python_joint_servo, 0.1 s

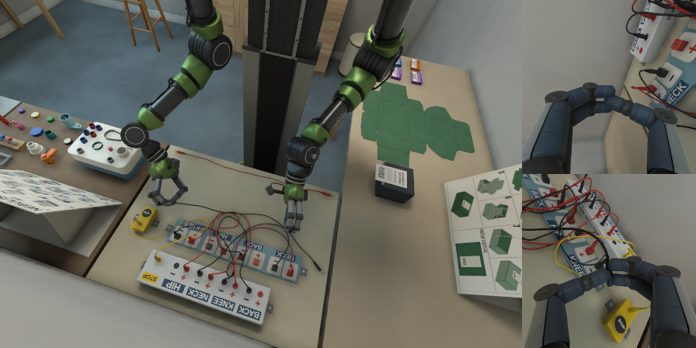R joints 25 -15 88 44 -85 -37, 437 -186 112, 77 49 -41, 63 -47 62, 0, tips 0 -8 126, 12 8 131, -12 9 130. L joints -25 -30 101 -30 -40 55, 429 181 155, 97 16 -18, -17 -11 -98, 0, tips 0 3 127, 12 -1 129, -12 -1 129. Torso joints 813. Base. Camera 664 124 810, -52 -10 -85, -28 96 6
right.servo_j([0.444, -0.266, 1.540, 0.773, -1.485, -0.638])
right.gripper.move(0.000)
right.move_thumb(0.000, -0.008, 0.126)
right.move_index(0.012, 0.008, 0.131)
right.move_middle(-0.012, 0.009, 0.130)
left.servo_j([-0.444, -0.520, 1.765, -0.528, -0.694, 0.966])
left.gripper.move(0.000)
left.move_thumb(0.000, 0.003, 0.127)
left.move_index(0.012, -0.001, 0.129)
left.move_middle(-0.012, -0.001, 0.129)
torso.move(0.813)
base.move(0.000, 0.000, 0.000)

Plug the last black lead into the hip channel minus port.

right.move_thumb(0.000, 0.008, 0.114)
right.move_index(0.012, -0.008, 0.120)
right.move_middle(-0.012, -0.007, 0.119)
left.servo_j([-0.444, -0.520, 1.764, -0.531, -0.693, 0.968])
left.move_thumb(0.000, 0.007, 0.129)
left.move_index(0.012, -0.005, 0.131)
left.move_middle(-0.012, -0.005, 0.131)
